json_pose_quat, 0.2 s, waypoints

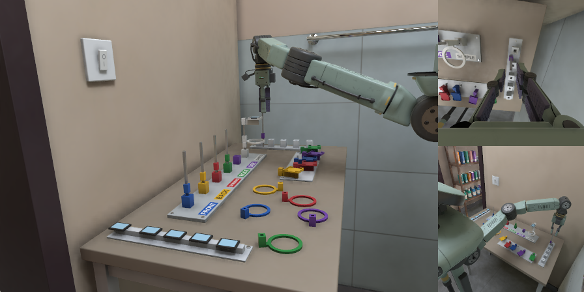R 762 -323 170, 0 0 -100, 17 -99 0, 22. Base. Camera 364 935 324, 42 -88 -22, -90 -42 -5
{"arm": {"position": [0.762, -0.323, 0.170], "rotation": [0.001, -0.996, -0.085, 0.001], "gripper": 0.022}, "base": [0.000, 0.000, 0.000]}

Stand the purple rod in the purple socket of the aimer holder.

{"arm": {"position": [0.762, -0.323, 0.150], "rotation": [0.001, -0.997, -0.080, 0.001]}}
